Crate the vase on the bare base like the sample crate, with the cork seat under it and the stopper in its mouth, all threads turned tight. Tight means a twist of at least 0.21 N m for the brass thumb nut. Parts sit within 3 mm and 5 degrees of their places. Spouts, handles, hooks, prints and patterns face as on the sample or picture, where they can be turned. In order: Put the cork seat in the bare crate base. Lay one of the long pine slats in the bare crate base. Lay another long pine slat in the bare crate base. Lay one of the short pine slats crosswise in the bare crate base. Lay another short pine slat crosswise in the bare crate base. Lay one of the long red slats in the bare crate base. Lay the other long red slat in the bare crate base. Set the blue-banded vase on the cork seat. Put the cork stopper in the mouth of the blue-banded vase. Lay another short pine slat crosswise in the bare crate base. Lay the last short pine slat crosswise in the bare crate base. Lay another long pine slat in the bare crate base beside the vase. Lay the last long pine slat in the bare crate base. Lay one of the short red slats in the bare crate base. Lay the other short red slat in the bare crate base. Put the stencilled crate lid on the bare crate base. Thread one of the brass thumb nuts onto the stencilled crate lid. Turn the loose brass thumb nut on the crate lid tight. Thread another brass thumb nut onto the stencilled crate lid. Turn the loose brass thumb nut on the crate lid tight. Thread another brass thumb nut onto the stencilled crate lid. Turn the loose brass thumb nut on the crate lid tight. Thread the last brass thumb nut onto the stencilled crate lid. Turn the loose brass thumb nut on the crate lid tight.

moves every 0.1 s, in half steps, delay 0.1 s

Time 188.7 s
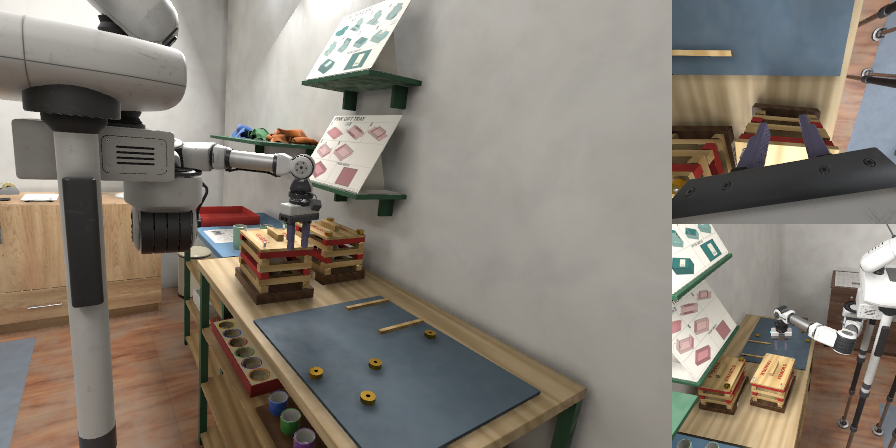C512 R482577505500600501434501425042e391519502

R539530400499474498500
R535530397500476500500
R533530396500476500500
R531530397499474498500e572516519
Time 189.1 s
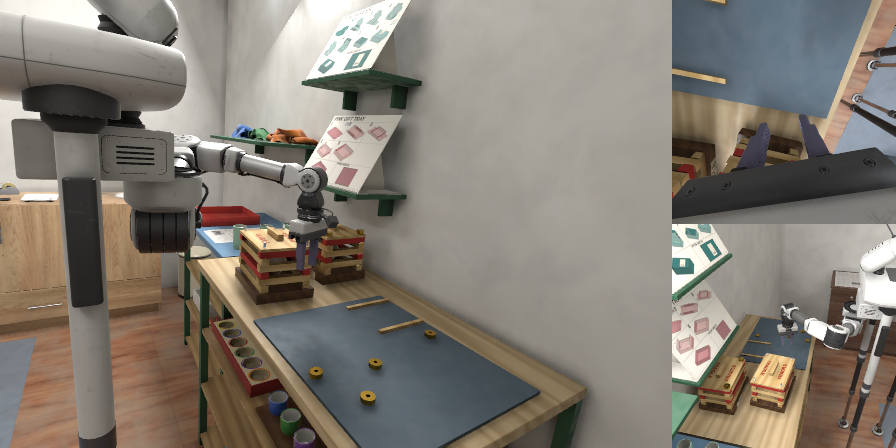C512 R490584484500600501448501414042e402516504

R528530396497474499500e579526520
R526530395498474501500
R524528395500474500500
R521528394500474500500
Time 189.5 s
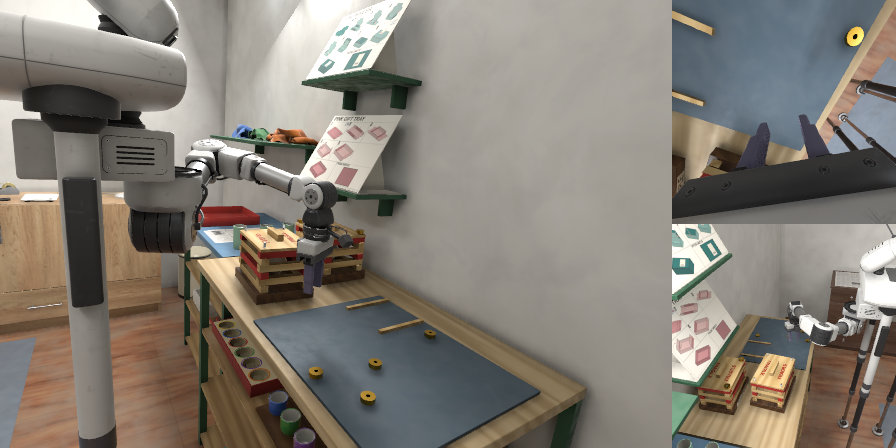C512 R496590462500600500465500406042e419518507

R518530393499476498500
R517530394499476498500
R514532393500474500500
R510538399498474501500
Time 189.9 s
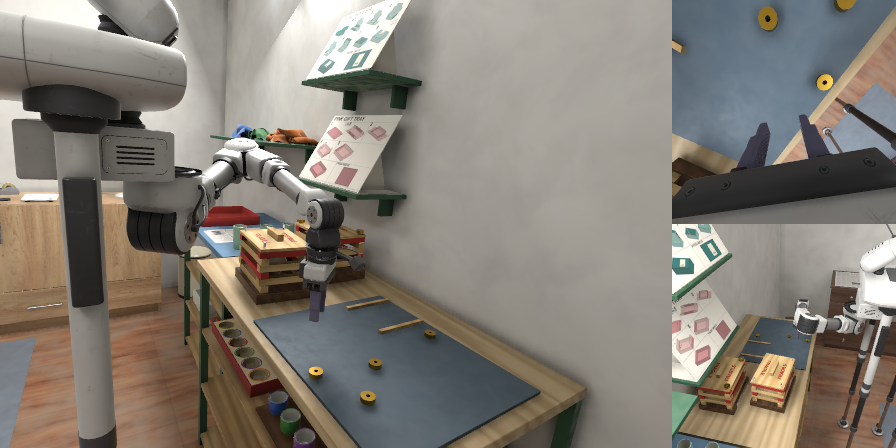C512 R500597440501600501482501402042e441516505

R509544411498478501500
R505542441497486499500
R502536471
R500522491500498500500
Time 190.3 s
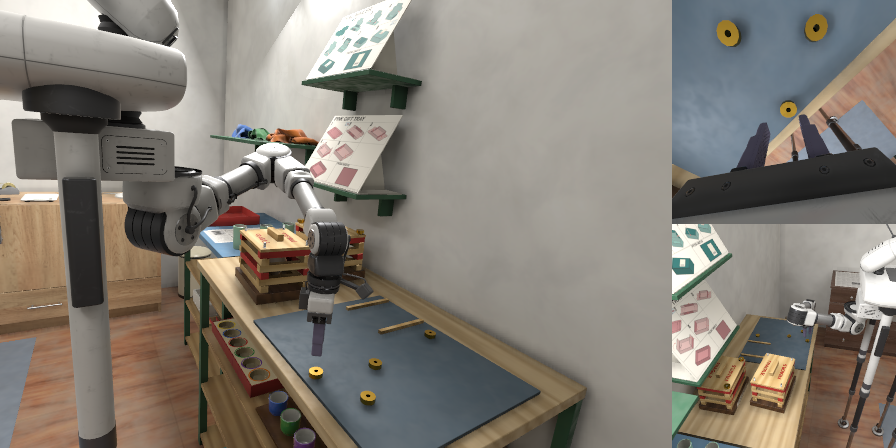C512 R502605422500600501497501400042e463518498

hold
hold
hold
R500512500
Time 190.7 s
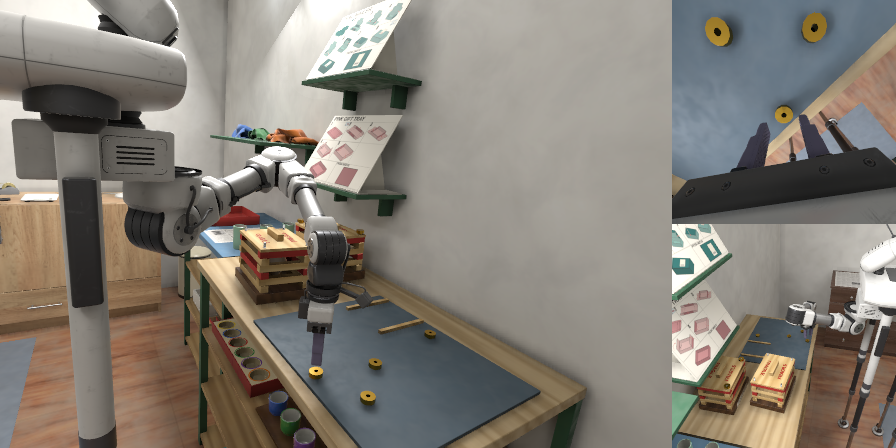C512 R502608421500600501498501400042e465519497

R500524500
R502538499499500498500
R500542500
R500538500
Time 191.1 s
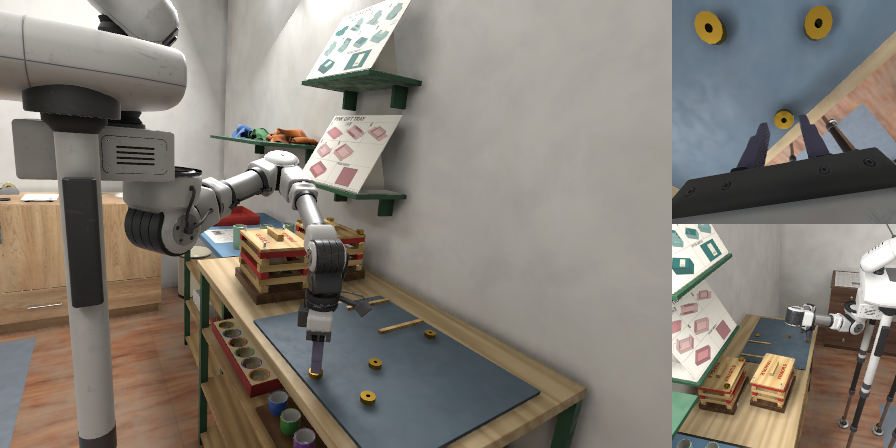C512 R502615421501600500498500400042e467523497

R501528502500500500477
R501516502
R500508500
hold
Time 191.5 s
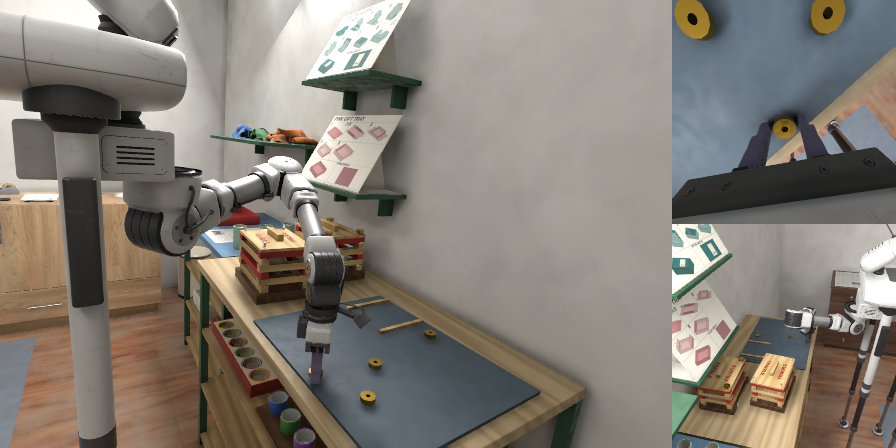C512 R503619421501600500498500400032e468525497

hold
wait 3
R500484500
R499466507500496500500
R497452532500480500500
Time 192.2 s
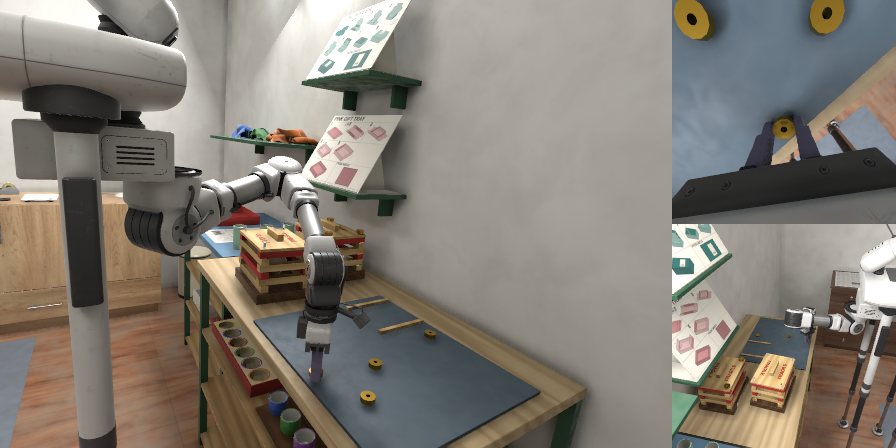C512 R503618421501600500498500400028e468525497

R492448561500460500500
R490450585500444500500e392474537
R487454600500436500500e377504543
R485456605500434500500e374508536
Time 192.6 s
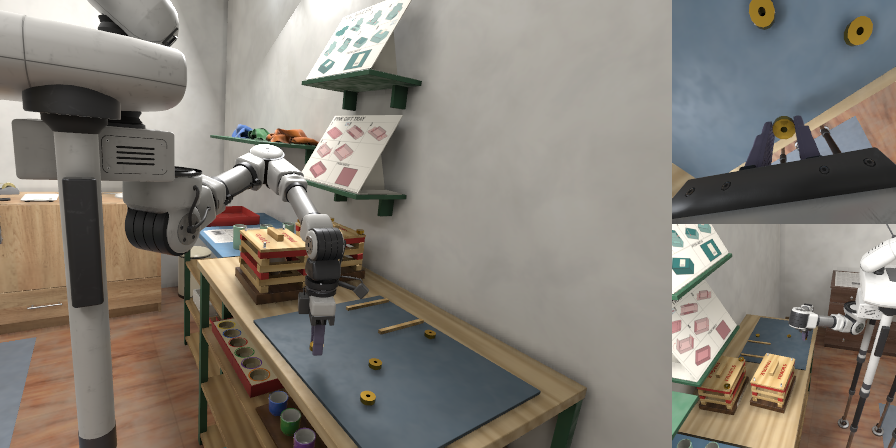C512 R501608432501600500522500403028e453518502

R486456607500432500500e383490517
R483456606500432500500e389474501
R483456606500432500500e395494500
R481458605500432500500e404514501
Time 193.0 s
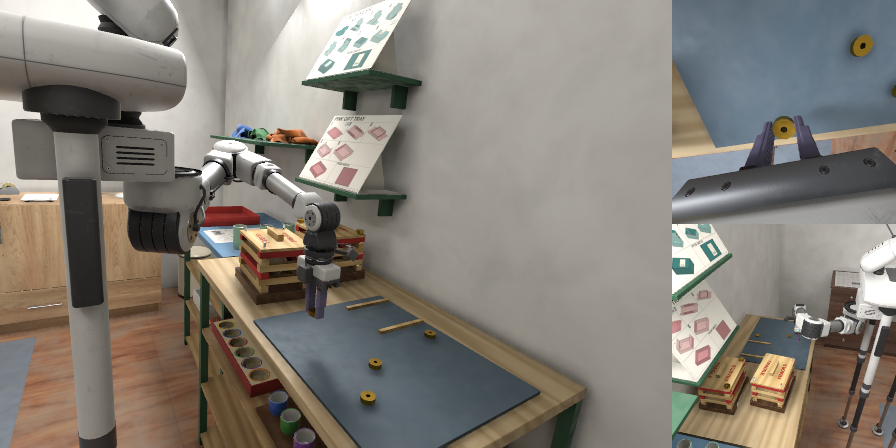C512 R498598454501600500566499424028e427517507

R481458605501432502500e413506497
R481458605501432502500e427492489
R479456606500432500500e435478481
R479456606500432500500e442484482
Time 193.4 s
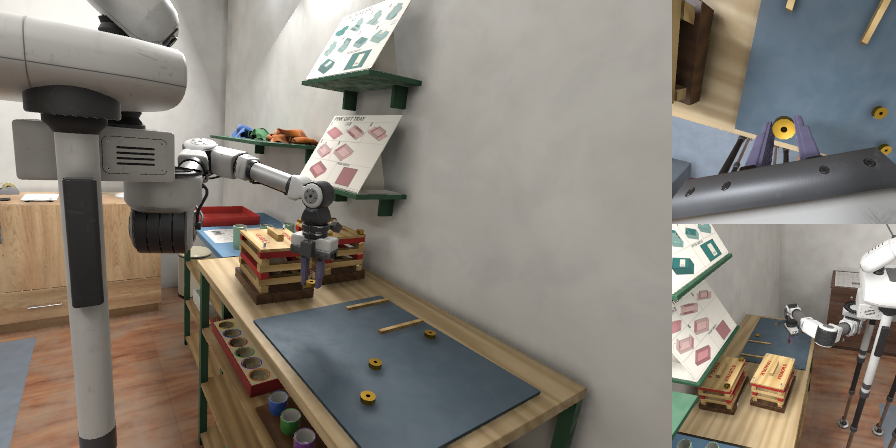C512 R494589476501600500594499465028e409518506

R476456605500432500500e451506489
R475458603501432502500e459510492
R474458604501432502500e468494488
R473458602503434501500
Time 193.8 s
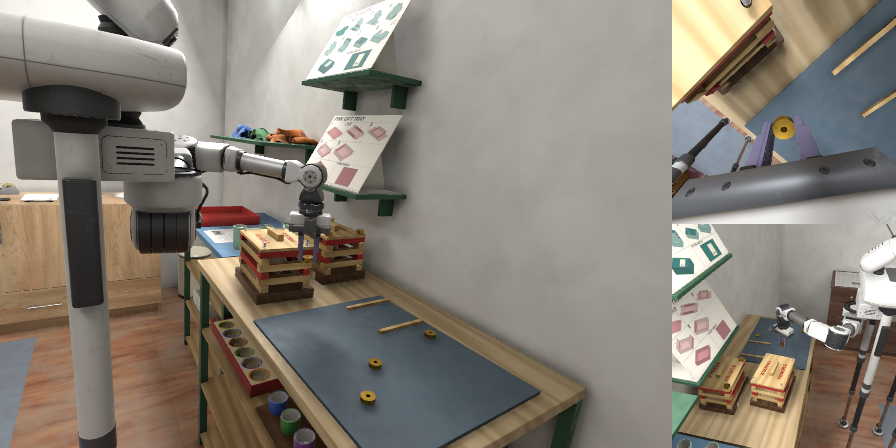C512 R489580498501600500599499514028e398518503

R472460595502438499500
R479472575500452500500e488502497
R483482556500464500500e493520505
R485490550501466502500e496520506
